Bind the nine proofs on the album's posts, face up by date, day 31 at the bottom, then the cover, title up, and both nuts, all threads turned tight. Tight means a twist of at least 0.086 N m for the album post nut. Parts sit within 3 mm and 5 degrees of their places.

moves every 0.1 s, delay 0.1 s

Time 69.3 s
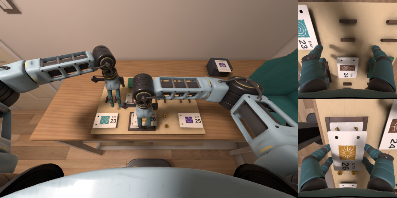C556 R494619303500600500501500600072t519456631i519544631m481544631r481456631e570570301 L458616335500600500500500600112t519565631i519434631m481434631r481565631e396552291 E500556

R489504498
R492504498500499500500
R496504499
R499504499
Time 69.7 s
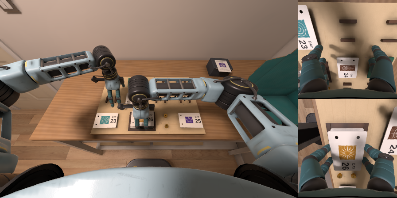C556 R490621303500600500499500600072t519456631i519544631m481544631r481456631e567570301 L458616335500600500500500600112t519565631i519434631m481434631r481565631e397552291 E500556

R500504499
R501504499
R501505499
R501506499
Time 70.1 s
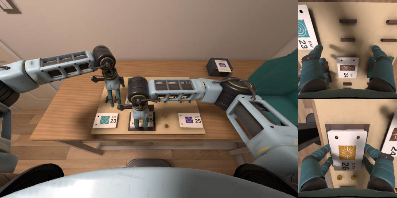C556 R490622303500600500499500600072t519456631i519544631m481544631r481456631e567571301 L458616335500600500500500600112t519565631i519434631m481434631r481565631e397552291 E500556

R501506499
R501505499
hold
hold
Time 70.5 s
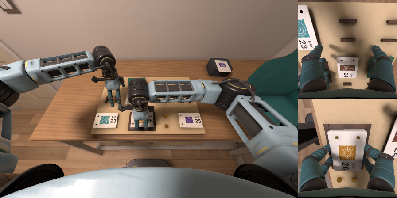C556 R490624303500600500499500600072t519456631i519544631m481544631r481456631e567572301 L458616335500600500500500600112t519565631i519434631m481434631r481565631e397552291 E500556

hold
R500500499500499500500t500504500i500494500m500494500r500507500
Rt500499500i500499500m500499500r500499500
Rt500498500i500502500m500502500r500498500
R501500499501500499500t500496500i500504500m500504500r500496500
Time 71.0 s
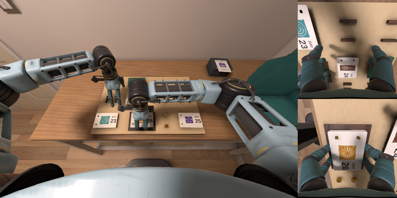C556 R490624303500600500499500600075t519454631i519546631m481545631r481454631e567572301 L458616335500600500500500600112t519565631i519434631m481434631r481565631e397552291 E500556

R501498499t500490500i500511500m500511500r500490500
R501495499t500480500i500521500m500520500r500480500
R501488499t500484500i500516500m500517500r500484500
R502482499
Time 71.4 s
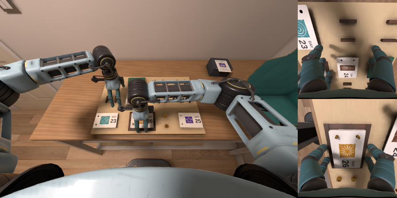C556 R490623303501600501499499600109t519437632i519563632m481562632r481438632e566571301 L458616335500600500500500600112t519565631i519434631m481434631r481565631e397552291 E500556

R513482499m500503499
R527486499500501500500
R545492499
R558496499
